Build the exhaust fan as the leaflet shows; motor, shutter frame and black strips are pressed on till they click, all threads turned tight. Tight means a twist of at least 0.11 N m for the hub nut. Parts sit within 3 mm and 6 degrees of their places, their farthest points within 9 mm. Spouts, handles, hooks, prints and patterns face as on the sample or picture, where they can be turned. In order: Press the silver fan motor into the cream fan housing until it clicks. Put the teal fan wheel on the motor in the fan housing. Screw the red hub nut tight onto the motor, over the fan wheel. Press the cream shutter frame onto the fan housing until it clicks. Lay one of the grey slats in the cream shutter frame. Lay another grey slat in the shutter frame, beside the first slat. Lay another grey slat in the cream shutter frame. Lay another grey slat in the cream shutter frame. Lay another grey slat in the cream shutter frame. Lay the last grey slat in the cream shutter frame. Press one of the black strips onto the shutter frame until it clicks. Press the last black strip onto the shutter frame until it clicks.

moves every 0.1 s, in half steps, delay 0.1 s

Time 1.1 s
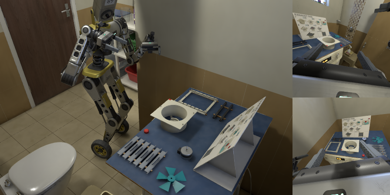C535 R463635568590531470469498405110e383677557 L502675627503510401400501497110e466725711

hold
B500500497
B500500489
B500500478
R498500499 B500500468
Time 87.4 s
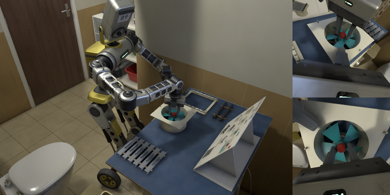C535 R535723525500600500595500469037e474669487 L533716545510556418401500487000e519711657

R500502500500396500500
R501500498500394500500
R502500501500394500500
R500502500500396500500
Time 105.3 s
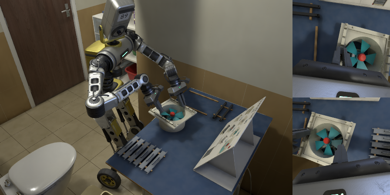C535 R517708513551585484470500404000e438666472 L550716538535586463427501432008e529692626

hold
hold
L499500502
L499502502
hold
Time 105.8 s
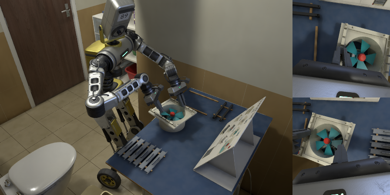C535 R517707513551585484470500404000e438665472 L550716538535586463427500432008e529692626

R500500500 L499502502
hold
hold
hold
L500502500502500501514
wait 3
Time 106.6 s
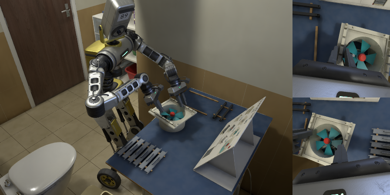C535 R517706513551585484470500404000e438665472 L550716538535586463427501432022e529692626

L500500500
R500492500 L497486501
R500486500 L498468499
R499490502 L500458500
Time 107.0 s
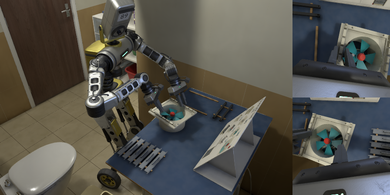C535 R517705513551585484470500405000e438665472 L550714538535587464427501432022e529691626

L500462500
R500500500 L500478500
L500492500
hold
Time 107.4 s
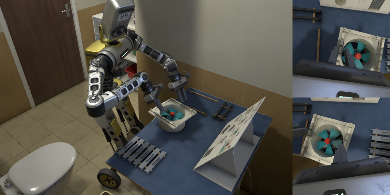C535 R517705513551585484470500404000e438665472 L550708538535587464427501432022e530688625

hold
B500500496
B500500483
B500500465
R497500498 L498500496 B500500449
